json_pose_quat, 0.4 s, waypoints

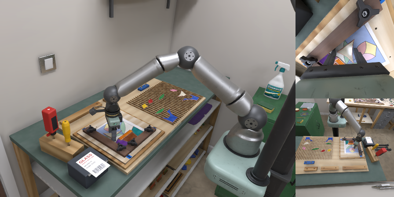R 563 319 48, 0 -1 -100, 83 -56 0, 58. Base. Camera -20 928 762, 47 -72 -51, -80 -59 8
{"arm": {"position": [0.563, 0.319, 0.048], "rotation": [0.002, 0.882, 0.471, -0.001], "gripper": 0.058}, "base": [0.000, 0.000, 0.000]}

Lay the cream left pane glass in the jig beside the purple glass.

{"arm": {"position": [0.564, 0.319, 0.054], "rotation": [0.003, 0.882, 0.471, 0.000], "gripper": 0.064}}
